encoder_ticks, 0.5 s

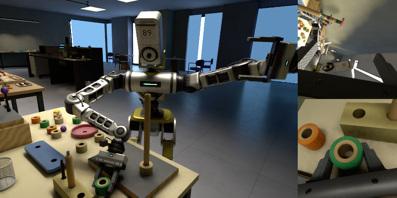R joints 76 28 -102 95 -157 75 99, 575 -123 38, 75 -17 -64, -22 -98 0, 54. L joints -55 129 52 37 25 109 -160, 480 343 499, -1 -100 2, 14 2 99, 110. Torso joints 275. Base. Camera 1105 89 533, -96 -9 -28, -10 99 2
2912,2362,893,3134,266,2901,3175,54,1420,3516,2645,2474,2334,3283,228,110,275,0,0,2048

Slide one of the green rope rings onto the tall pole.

3034,2462,938,3320,381,2875,3024,44,1419,3514,2644,2479,2333,3281,225,110,277,0,0,2048
